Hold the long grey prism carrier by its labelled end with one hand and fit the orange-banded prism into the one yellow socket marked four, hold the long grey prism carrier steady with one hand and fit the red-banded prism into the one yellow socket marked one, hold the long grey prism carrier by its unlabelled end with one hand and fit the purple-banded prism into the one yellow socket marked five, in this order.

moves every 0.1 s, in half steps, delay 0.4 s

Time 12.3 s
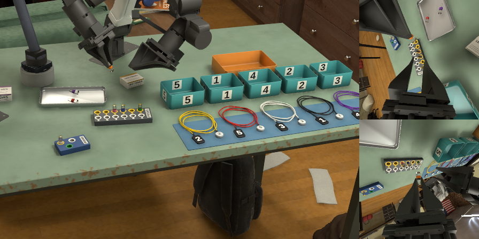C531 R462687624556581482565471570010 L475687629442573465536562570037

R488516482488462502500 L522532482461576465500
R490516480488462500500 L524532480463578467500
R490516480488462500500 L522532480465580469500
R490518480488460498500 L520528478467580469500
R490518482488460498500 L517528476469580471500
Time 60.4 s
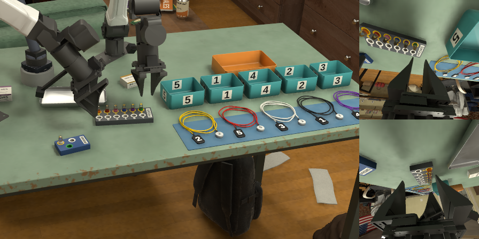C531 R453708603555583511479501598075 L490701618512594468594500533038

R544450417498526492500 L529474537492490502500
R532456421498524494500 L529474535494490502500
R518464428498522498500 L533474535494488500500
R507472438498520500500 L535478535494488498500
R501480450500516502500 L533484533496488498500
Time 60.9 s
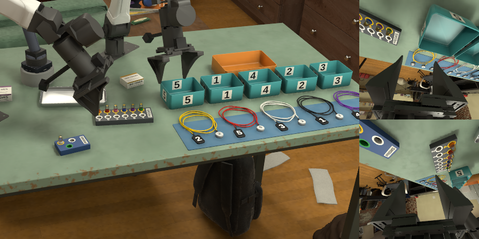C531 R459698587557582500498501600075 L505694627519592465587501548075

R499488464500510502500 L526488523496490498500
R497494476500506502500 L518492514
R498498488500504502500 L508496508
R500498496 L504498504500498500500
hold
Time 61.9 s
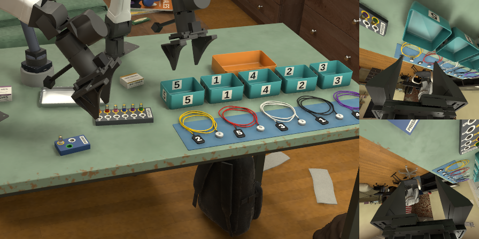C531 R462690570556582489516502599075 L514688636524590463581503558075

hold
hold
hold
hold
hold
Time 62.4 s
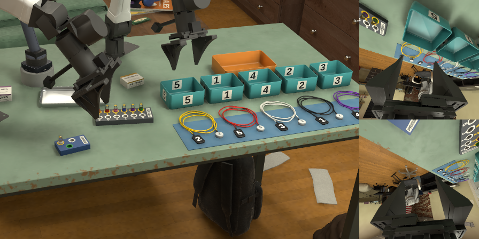C531 R462690570556582489516502599075 L514688636524590463581503558075

done
